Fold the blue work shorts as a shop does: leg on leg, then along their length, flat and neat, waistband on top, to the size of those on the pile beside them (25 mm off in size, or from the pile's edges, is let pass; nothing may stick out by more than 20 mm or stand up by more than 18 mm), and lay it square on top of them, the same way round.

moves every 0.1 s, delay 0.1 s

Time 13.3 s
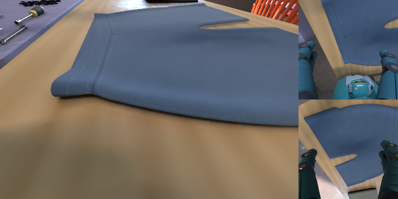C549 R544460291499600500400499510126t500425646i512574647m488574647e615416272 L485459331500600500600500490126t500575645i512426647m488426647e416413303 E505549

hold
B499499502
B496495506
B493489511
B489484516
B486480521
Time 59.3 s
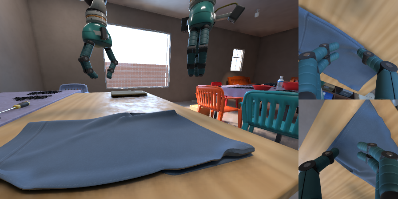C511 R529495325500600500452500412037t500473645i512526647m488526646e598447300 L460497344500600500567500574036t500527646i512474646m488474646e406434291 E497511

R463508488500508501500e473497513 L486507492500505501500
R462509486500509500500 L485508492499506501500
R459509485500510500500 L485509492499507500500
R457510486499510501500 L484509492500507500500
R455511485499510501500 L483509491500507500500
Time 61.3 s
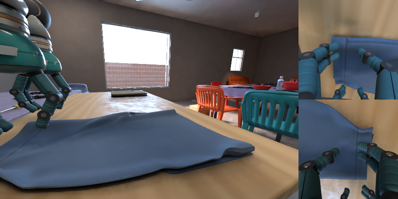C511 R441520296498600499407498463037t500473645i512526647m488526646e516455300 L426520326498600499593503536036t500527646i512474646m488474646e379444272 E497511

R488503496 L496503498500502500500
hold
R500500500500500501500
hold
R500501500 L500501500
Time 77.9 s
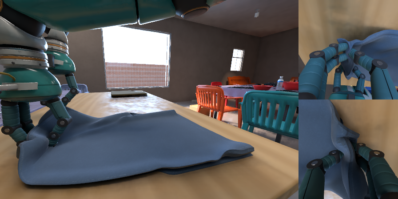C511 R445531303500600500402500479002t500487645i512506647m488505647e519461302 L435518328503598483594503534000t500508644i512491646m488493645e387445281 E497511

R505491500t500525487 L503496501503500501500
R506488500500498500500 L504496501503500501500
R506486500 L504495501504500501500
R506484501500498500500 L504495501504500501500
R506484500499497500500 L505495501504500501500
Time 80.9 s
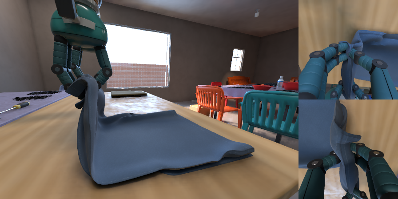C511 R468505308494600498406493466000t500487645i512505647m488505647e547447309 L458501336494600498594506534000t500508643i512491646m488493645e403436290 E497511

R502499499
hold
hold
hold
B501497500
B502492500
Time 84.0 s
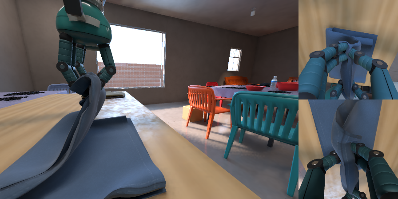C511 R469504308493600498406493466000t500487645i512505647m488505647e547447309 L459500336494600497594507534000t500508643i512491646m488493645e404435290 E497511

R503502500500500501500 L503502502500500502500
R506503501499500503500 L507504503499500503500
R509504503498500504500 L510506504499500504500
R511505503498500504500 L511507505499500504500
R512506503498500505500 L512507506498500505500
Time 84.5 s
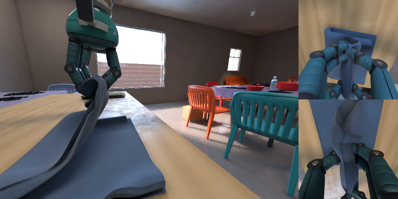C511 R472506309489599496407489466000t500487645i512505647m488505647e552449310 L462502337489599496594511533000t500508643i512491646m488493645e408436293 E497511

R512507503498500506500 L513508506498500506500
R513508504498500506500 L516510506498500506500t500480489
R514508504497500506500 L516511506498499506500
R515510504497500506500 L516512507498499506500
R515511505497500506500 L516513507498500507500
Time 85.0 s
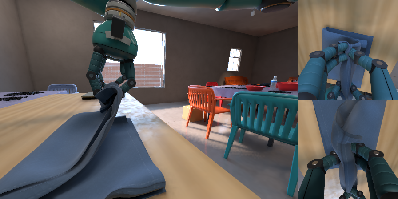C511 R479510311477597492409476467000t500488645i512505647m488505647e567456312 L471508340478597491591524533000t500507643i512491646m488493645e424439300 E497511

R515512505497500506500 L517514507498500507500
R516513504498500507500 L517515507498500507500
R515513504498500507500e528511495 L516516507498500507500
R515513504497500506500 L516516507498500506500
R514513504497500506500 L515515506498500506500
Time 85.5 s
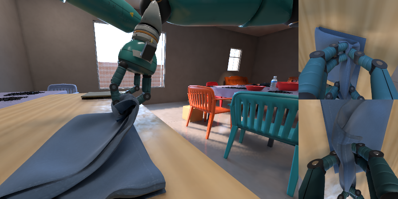C511 R487517314466593488412464468000t500488645i512505647m488505647e581463310 L480516344466593487588536532000t500507643i512491646m488493645e442447304 E497511

R513513503498500506500 L514515506498500506500
R512512503498500505500 L513514506499500505500
R510512502498500504500 L511513505499500505500
R509510502498500504500 L509512504499500504500
R508508502499500503500 L508510504499500503500
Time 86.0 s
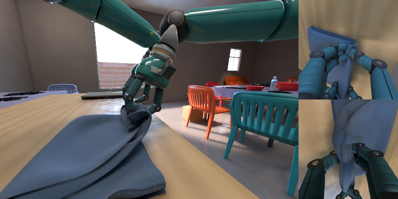C511 R493523316458590485416456469000t500488645i512505647m488505647e589469307 L486522346458589484584545531000t500507643i512491646m488493645e455454305 E497511

R505506501499500502500 L505506503500500502500
hold
hold
R500500499
L499500501
hold
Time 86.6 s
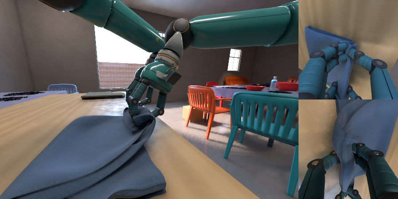C511 R494525317456588484417453470000t500488645i512505647m488505647e592471306 L488524346456588484583547531000t500507643i512491646m488493645e461458304 E497511

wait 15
R500502499500500499500 L498501500500500499500
R500503500501500498500 L497503500501500498500
R499503500501500497500 L496504500502500497500
R499504500501500496500 L496504500502500496500
R500504500502500496500 L496504500502500496500
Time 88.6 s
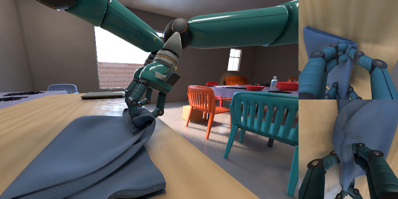C511 R494525317458590485416455469000t500488645i512505647m488505647e591471306 L487525346459590485584544531000t500507643i512491646m488493645e458457305 E497511

R500504501502500496500 L496504499501500496500
R499504500501500496500 L496503499501500497500
R499503500501500497500 L496503500501500498500
R500502500 L498502500501500498500
L499501500
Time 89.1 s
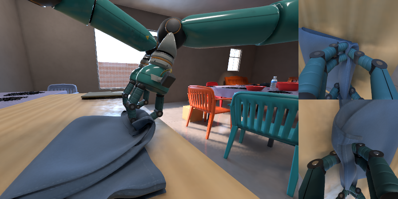C511 R494527317464593487413462468000t500488645i512505647m488505647e587470308 L485527346464592487587538532000t500507643i512491646m488493645e451455306 E497511

hold
hold
R501500500500500498500t500521489i500484491m500483490 L500501501500500499500t500484491i500515492m500513494
R502500501501500497500t500506496i500499497m500499496 L501501501501500497500t500499498i500501497m500499499
R503500501502500496500t500489500i500517500m500517499 L502500502502500496500t500516502i500486500m500484502
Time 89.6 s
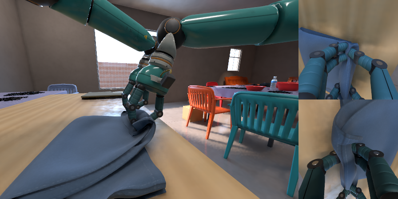C511 R494528317466593487412464468001t500488645i512505647m488505647e586469308 L486527346466593487588536532000t500507643i512491646m488493645e449455306 E497511

R503500501502500496500t500482501i500519500m500519500 L503500502502500496500t500522502i500481500m500479502
R503499501501500496500t500480501i500524500m500524500 L503500501502500496500t500523502i500480501m500478502
R503500502501500495500t500487500i500514500m500515500 L503501501502500495500t500513501i500488501m500488501
R503500502502500495500t500496500i500507500m500507500 L503500501502500495500t500504500i500496500m500496500
R503500501502500495500t500501500i500501500 L503500501502500495500
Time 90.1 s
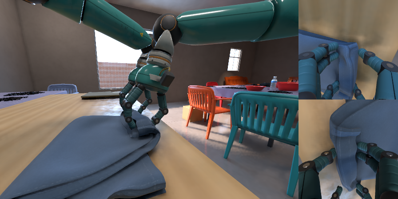C511 R496528318474596490410473467044t500468645i512529646m488529646e584467309 L487527347475596491590527533044t500531646i512470647m488470647e445454306 E497511

R503500501502500495500 L503500501502500495500
R503500501502500495500 L503501501501500495500
R502500501502500495500 L503501501501500495500
R503500501502500496500 L503500501502500496500
R503500501502500496500 L502500500502500496500
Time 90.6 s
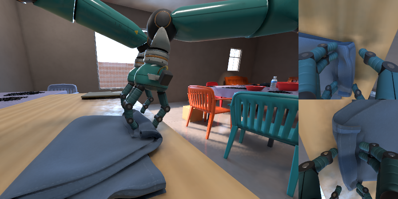C511 R498528318483598494408482466043t500470645i512530646m488529647e581465310 L489528347483598494592518534043t500531645i512471646m488471647e441453306 E497511

R503500501501500496500 L503500501501500497500
R506500503e500495500 L506501503501500498500
R511500504500500499500 L510501503500500498500e509498500
R513499505501500499500 L512499504500500498500e511499500
R513498505501500499500 L512498505
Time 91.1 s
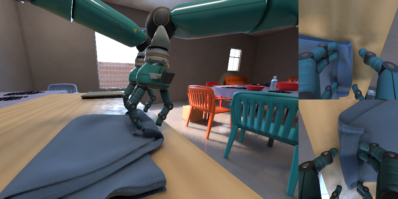C511 R502527320488599495407487466043t500470645i512530646m488529647e582462309 L493527348488599495593513534043t500530645i512471646m488471647e442453306 E497511

R513501504500500498500 L511502504501500499500
R512500505 L511500505501500499500
R512500504501500499500 L512499504500500499500
R513499504501500499500 L512499504500500499500
R513500505500500498500 L512500504501500499500
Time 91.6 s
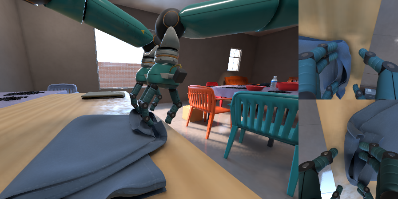C511 R509527322490599497407490465043t500470645i512530646m488529647e587461307 L499527351490599496593511534043t500530645i512471646m488471647e449455306 E497511

R512500505 L511500505501500498500
R512500505500500499500 L512500505
R513500505501500499500 L512500505501500499500
R513500505501500499500 L512500504501500499500
R512498504 L510499504
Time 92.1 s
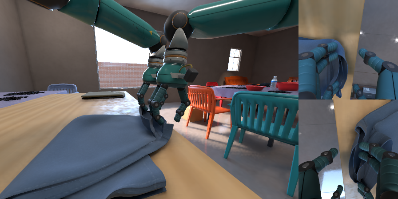C511 R516527325493600497406492465043t500470645i512530646m488529647e592461305 L506527353493600497594508534043t500530645i512471646m488471647e455457305 E497511

R506493501 L505494502
R501488497499500501500 L500488500499500501500
R498484494499500502500 L496483499499500502500
R497481494499500502500 L496481499499500503500
R497479493499500503500e502488497 L495479498499500503500
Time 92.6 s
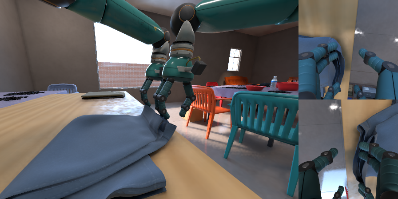C511 R518522324491600497407491465043t500470645i512530646m488529647e594459304 L507522354492600496593509534043t500530645i512471646m488471647e458456305 E497511

R497478493499500504500 L496478498499500503500
R497478493498500504500 L495477498499500504500
R498478493498500503500 L496478498498500504500
R498479493499500503500 L495479498498500503500
R497480493499500503500 L496481498499500503500
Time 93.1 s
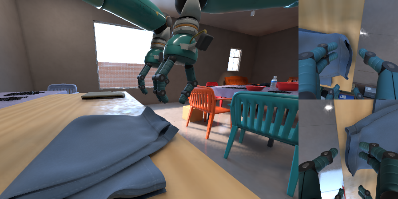C511 R516509320484599494408483466043t500470645i512530646m488529647e597453302 L504509353484599494592517534043t500530645i512471646m488471647e460449303 E497511

R497483495499500502500 L496482499499500503500
R498486496499500502500 L497486499
R499492498 L499492499
L499497500500500501500
R500500500
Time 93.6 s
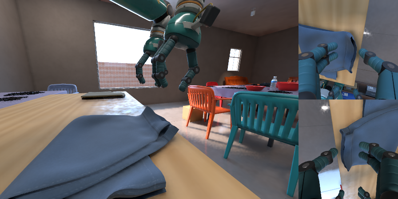C511 R515502318481598493408480466043t500470645i512530646m488529647e598451301 L503502352481598493592520534043t500530645i512471646m488471647e462447302 E497511

L500501500
E502500
E519503
E549508
E582513
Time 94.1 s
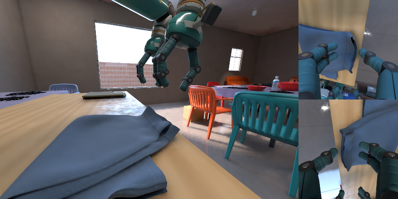C512 R519502317481598494407480470043t500470645i512530646m488529647e601451297 L508502352480598494593521530043t500530645i512471646m488471647e465446303 E500512

E605516
E611517
E597515
E566510
hold
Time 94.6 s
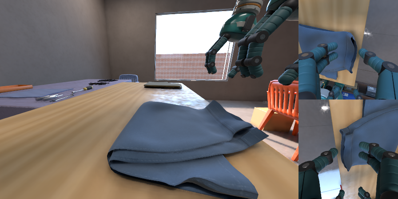C516 R561500296480598504404480521043t500470645i512530646m488529647e621449237 L569500331480598505596521479043t500530645i512471646m488471647e508445311 E530517

hold
hold
hold
hold
hold
R493500500t500498500i500502500m500502500 L494500501t500502500i500498500m500498500
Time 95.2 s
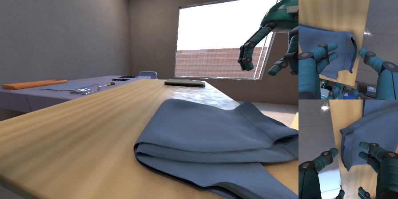C517 R566500291480598506406480528043t500470645i512530646m488529647e622449227 L577500326480598506594521471043t500530645i512471646m488471647e514444310 E534517

R485501501500500499500t500493500i500506500m500507500 L487501503499500499500t500507500i500493500m500493500
R480501502499500498500e492494514 L482501504499500498500
R478502502499500498500i500505500m500505500 L479501505499500498500i500495500m500495500
R476502501500500498500 L477501505499500498500t500502500
R474502501500500498500 L475502505499500497500
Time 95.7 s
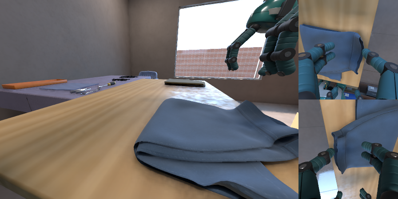C517 R556500291483598505406483529055t500463645i512535646m488536647e617447235 L567500328483598505594517471055t500537645i512465646m488464647e502440321 E534517

R472503502499501497500 L473503505499501497500e468491520
R469504502499501497500 L471503506499501498500e467491517
R468504502499500497500 L470504506499500498500
R468505502499500497500 L470506506499500497500
R466506503499500497500 L468507507499500497500
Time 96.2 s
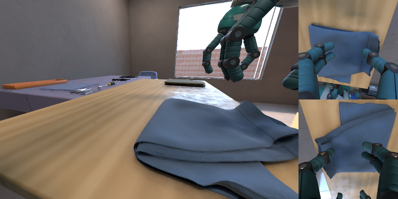C517 R539502292489599503405489530056t500463645i512536646m488536647e607445249 L551502331489599504595512470056t500537645i512464646m488464647e483436331 E534517

R466508502499500498500e474496524 L468508507499500497500
R466509502499500498500 L468509506499500497500
R467510502500501497500 L469509506499500497500
R468511502500501497500 L469511506499500498500
R469510502499500498500 L471511506499500498500
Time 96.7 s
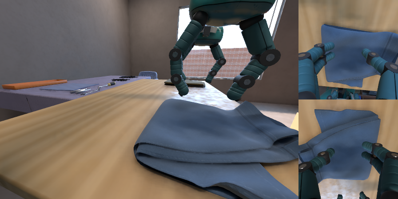C517 R520508294495600502405495531056t500463645i512536646m488536647e591445262 L534508334495600502595506470056t500537645i512464646m488464647e462438337 E534517

R471511502499500498500 L473510506499500498500
R473511502500500498500 L474510505499500498500
R475510501500500498500 L476510505499501498500
R478509501499500498500 L479510505499501498500
R481508502e478500508 L482508504e480502499
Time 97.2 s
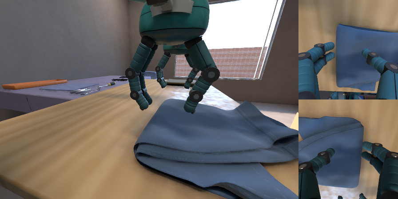C517 R505514295499600500405499531056t500463645i512536646m488536647e576447270 L520514337499600500595501469056t500537645i512464646m488464647e447441339 E534517

R484506501500500499500 L485506503500500499500e484499498
R490503500 L491503501
R497501500
hold
hold
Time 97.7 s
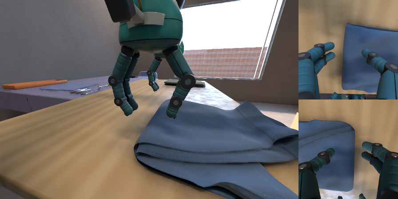C517 R501516295500600500405500531056t500463645i512536646m488536647e571446271 L516515338500600500595500469056t500537645i512464646m488464647e442441338 E534517

R501509499499501498500 L502509500499501497500
R501517499499502495500 L504518500498502495500
R501519500499502495500 L503520500498502496500
R502517500499501496500 L503517499499501496500
R501515499499501498500 L502515499500501497500
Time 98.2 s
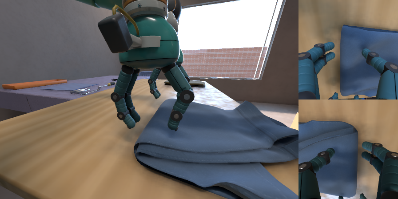C517 R502523295507600498406507533056t500463645i512536646m488536647e567450273 L518523338506600497594493467056t500537645i512464646m488464647e441445339 E534517

R501514499499501498500 L501514500500501498500
R500512500 L501512500
R500510500 L500510500
R500508500 L500508500
R500506500 L500505500
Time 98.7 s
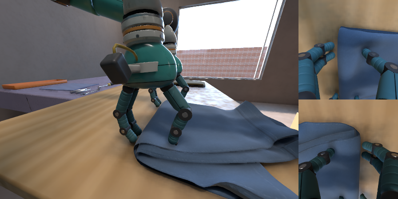C517 R502530294509600497406509534056t500463645i512536646m488536647e566453274 L518529338508600497594491466056t500537645i512464646m488464647e441448340 E534517

R500504500 L500504500
hold
hold
hold
R502503499t500505500i500495500m500495500 L501501499t500495500i500505500m500505500
R503503499 L502501499
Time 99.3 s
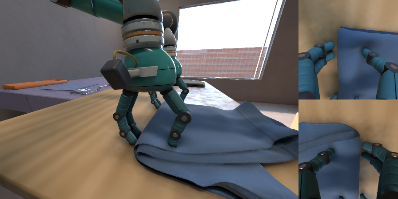C517 R502530294508600497406509534055t500463645i512535646m488535646e566454274 L518530338509600497594491466054t500536645i512465646m488465647e442448340 E534517

R504502498 L503501499m500505500
R504502498t500505500i500495500m500495500 L503502499t500495500i500505500m500505500
R503502499t500505500i500495500m500495500 L503502499t500495500i500505500m500505500
R503502499 L503501499i500505500m500505500
R503502498t500504500i500495500m500495500 L502501499t500496500i500505500m500506500
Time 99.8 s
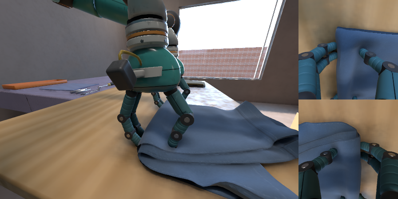C517 R504530294509600497406509534043t500469645i512529646m488529646e567454274 L520530337509600497594491466042t500530645i512471647m488471647e443448341 E534517

R503502498t500504500i500496500m500496500 L502502499t500496500i500505500m500506500
R503502499t500504500i500496500m500496500 L503502499t500496500i500505500m500506500
R503502499t500504500i500496500m500495500 L503502498t500496501i500505500m500506500
R504502498i500496500 L503502498t500496501i500505500m500506500
R504502498t500504500i500496500m500495500 L503502499t500496500i500506499m500507499
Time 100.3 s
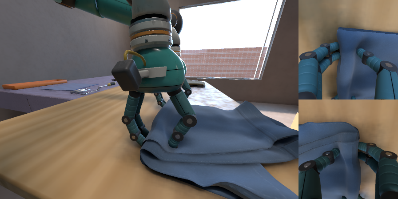C517 R505530293509600497406509534032t500475645i512524646m488524647e569454273 L521530336509600497594491466031t500525645i512476647m488478647e445448341 E534517

R503502498i500495500m500495500 L503502499t500495500i500506500m500507499
R503502498t500503501m500495500 L503503499t500495500i500506500m500507499
R504502498t500503501i500495500m500494500 L503503499i500505500m500507499
R504502498t500504501i500495500m500494500 L503503499t500495500i500507499m500507499
R504503498t500504500i500495500m500493499 L503503499t500501500i500508499m500507499
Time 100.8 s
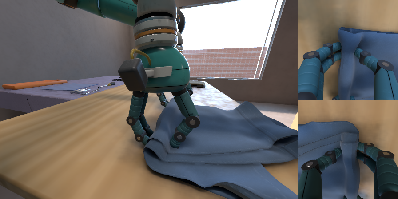C517 R507530293509600497406509534024t500479645i512519647m488521648e571454273 L523530336509600497594491466022t500520645i512480648m488481648e446448341 E534517

R504503498t500505500i500494500m500493499 L503503499m500503499e504498500
Rt500505500i500494500m500492499 Lt500495499i500506498m500507498e503498500
Rt500505500i500494499 Lt500484495i500512495m500514495
Rt500499500i500493499m500493499 Lt500475490i500519491m500521491
Rt500499500i500493499m500492499 Lt500474488i500521491m500522490
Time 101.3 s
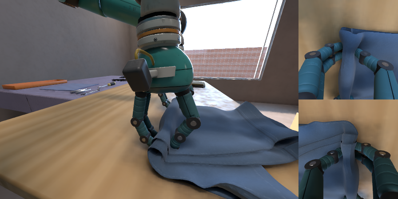C517 R507530293509600497406509534017t500482646i512515647m488517648e571453273 L523530336509600497594491466016t500518645i512484646m488485647e447448341 E534517

Rm500497499
Ri500493499 Lm500515494
Ri500493499
Ri500498499m500497499
Rt500510496i500491496m500490496
Rt500520491i500484492m500483493
Rt500526488i500479490m500478491
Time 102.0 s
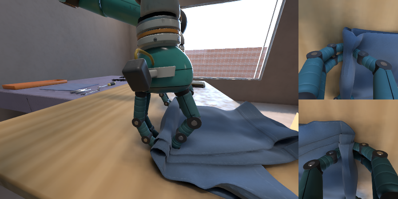C517 R507530293509600497406509534013t500482645i512511647m488514646e571454273 L524530335509600497594491466008t500515644i512489644m488490645e447448341 E534517

R501502499m500481492 L500502501
R502499499500500501500t500522490 L501499500
R503496498 L503496500500500501500
R504494498500500502500 L504492500500500502500m500515493
R504491498 L504489500501500502500
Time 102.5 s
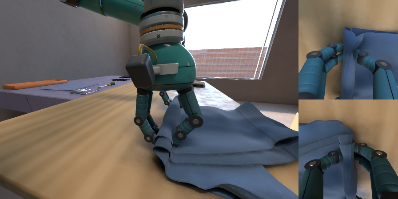C517 R508528292508600497406508534007t500485644i512508646m488511646e574453272 L524529335508600497594492466008t500515644i512489645m488490645e448447341 E534517

R505489498501500502500e508490496 L505488499501500502500
R505487498 L505488499
R505487498500500502500 L506487499501500502500
R504487498500500502500 L506486499501500502500e508491498
R505487498501500502500 L506487499500500502500e509489497
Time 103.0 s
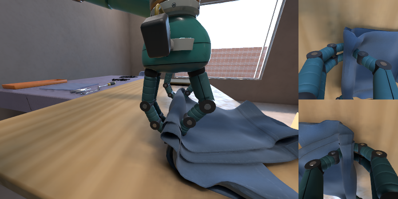C517 R511521291504600498406504534007t500485644i512508646m488510646e578448269 L527521334504600499594496466008t500514644i512489645m488490645e452443340 E534517

R505487498 L505488499500500502500e507493498
R504489498500500502500 L504489499e504497499
R503490499 L503490499501500501500e505494498
R503492499500500501500 L504491500501500501500e505494498
R502494499 L503493500e504497499
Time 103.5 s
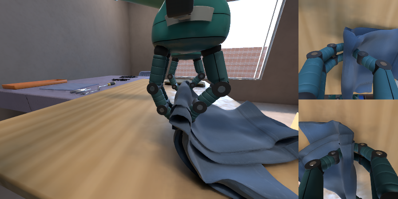C517 R513515291501600500406501534007t500485644i512508646m488510646e582445267 L529515334501600500594499465008t500514644i512489645m488490645e455440339 E534517

L501497500500500501500e502500500
hold
hold
hold
R501496499 L501496500
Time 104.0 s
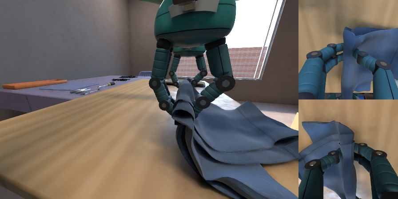C517 R513514290500600500406501534007t500485644i512508646m488510646e583444266 L529514334500600500594500466008t500514644i512489645m488490645e456440339 E534517

R502492499 L502492500
R503489499 L503489499
R503487499 L503487499
R504484499 L504484499
R505482499 L505482499
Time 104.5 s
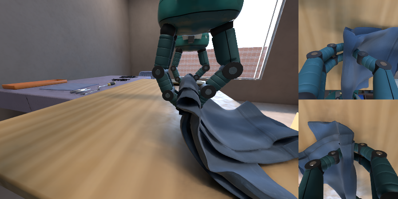C517 R515509290500600500406501534007t500485644i512508646m488510646e584441264 L531509333500600500594500466008t500514644i512489645m488490645e457438338 E534517

R505480499 L505479499
R505479499 L506478499
R506476499 L506476500
R507475499 L507475500
R507474500 L507474500e506488494
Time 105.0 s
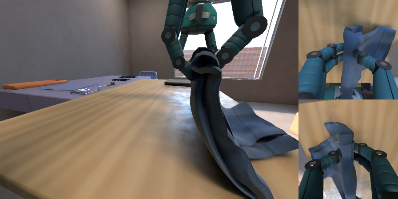C517 R518497290500600500406500534007t500485644i512508646m488510646e587436261 L534497333500600500594500466008t500514644i512489645m488490645e459433336 E534517

R507474501e503485491 L507474501e506488494
R507473502 L508472502e507489494
R508472503 L509472504
R509473504 L509473505
R509473505 L509473505
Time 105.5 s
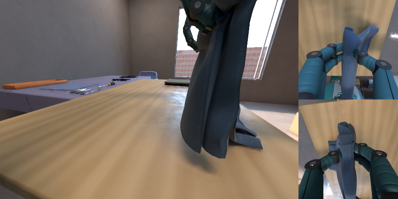C517 R522483290500600500406500534007t500485644i512508646m488510646e588430257 L538483334500600500594500466008t500514644i512489645m488490645e463428333 E534517

R509473506 L509473506
R509474507 L509474507
R509476508 L509476508
R508478509 L508478509
R508480509e497491496 L508479510
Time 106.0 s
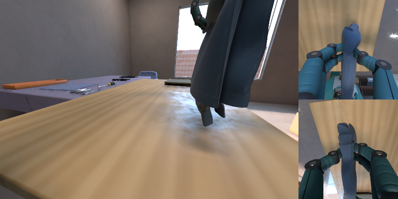C517 R528468294500600499406500534007t500485644i512508646m488510646e588425254 L543468338500600500594500466008t500514644i512489645m488490645e471424329 E534517

R508482509 L508482509
R507483509 L507484509500500500500
R506486508 L506486508
R505488507 L505488507
R504491505 L504491506
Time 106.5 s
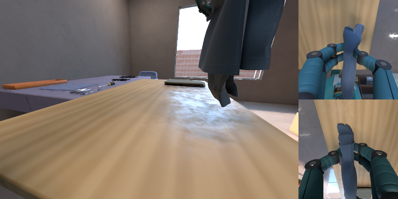C517 R532459299500600499406500534007t500485644i512508646m488510646e586422254 L547459342500600500594500466008t500514644i512489645m488490645e478422326 E534517

R502495503 L502495503
hold
hold
hold
hold
